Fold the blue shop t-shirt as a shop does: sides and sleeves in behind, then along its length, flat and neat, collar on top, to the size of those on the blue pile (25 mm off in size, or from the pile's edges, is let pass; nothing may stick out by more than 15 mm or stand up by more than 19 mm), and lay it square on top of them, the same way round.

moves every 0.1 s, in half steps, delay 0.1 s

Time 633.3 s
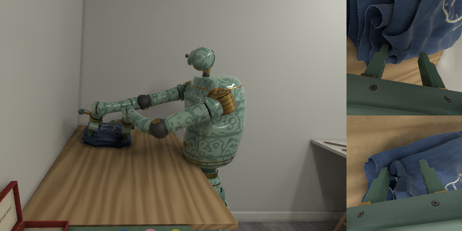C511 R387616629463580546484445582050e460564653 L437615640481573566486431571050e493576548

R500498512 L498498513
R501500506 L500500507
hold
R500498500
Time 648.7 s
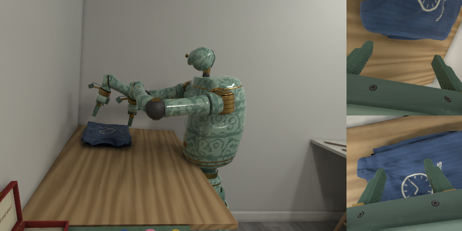C511 R391587639463593504480487597064e458561684 L445586624480585549484448584100e487552533

R508502586487500489500
R511502586487500489500
R514504587488500488500
R515508586488502488500
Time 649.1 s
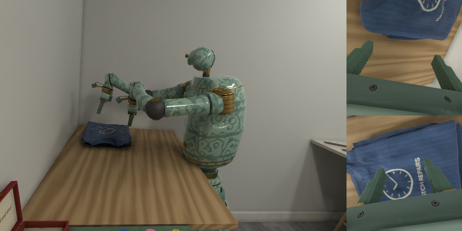C511 R392588657471596495479498598064e462562699 L445586624480585549484448584100e487552533

R516514583488502491500
R517516580488500491500
R515522574490500490500
R513526566490500490500
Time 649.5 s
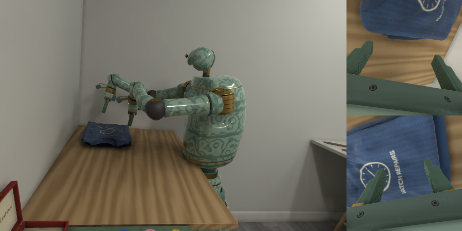C511 R396591675478597487479509597064e469562711 L445586624480585549484448584100e487552533

R513532557491500492500
R511532551492500493500
R509530543492502493500
R508526534494502494500
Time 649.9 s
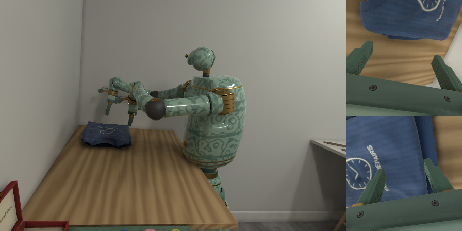C511 R398598688484597480480517597064e473564718 L445586624480585549484448584100e487552533

R507516519496500498500
hold
hold
hold
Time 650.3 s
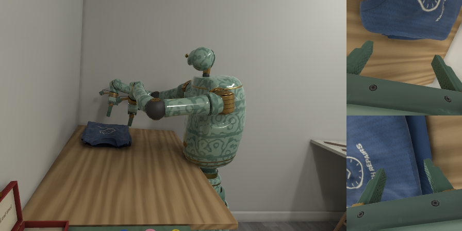C511 R399601691486596477481520596064e475565719 L445586624480585549484448584100e487552533

hold
R499524503502500499488
R499546505502500499480
R499556503
R500550500
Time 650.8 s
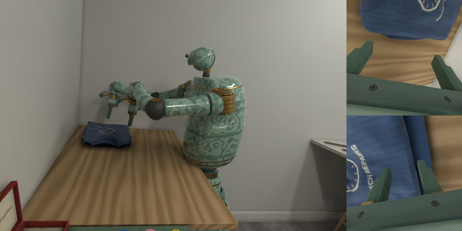C511 R398606692487597478481519596044e476567719 L445586624480585549484448584100e487552533

R501544502
R501538502500500500500
R502530499
R502526499
